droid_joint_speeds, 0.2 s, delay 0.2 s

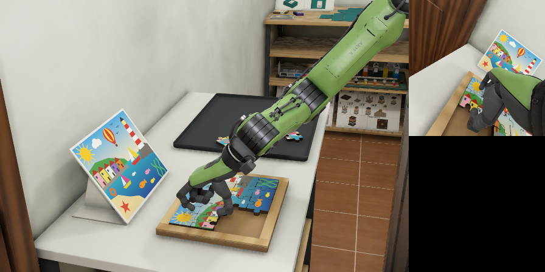R joints 17 39 80 -90 78, 483 -539 38, 3 -2 -100, 5 -100 2, 31, tips 16 15 108, 16 78 108, 7 43 74, -10 40 66. Torso joints 728. Base. Camera 1330 -220 623, -86 -32 -40, -34 94 -3

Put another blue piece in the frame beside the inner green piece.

[0.00, 0.00, 0.02, -0.01, 0.00, 0.67, 0.000, 0.000, 0.000, 0.000, 0.000, 0.000, 0.000, 0.000, 0.000, 0.000, 0.000, 0.000, 0.096, 0.000, 0.000, 0.00]
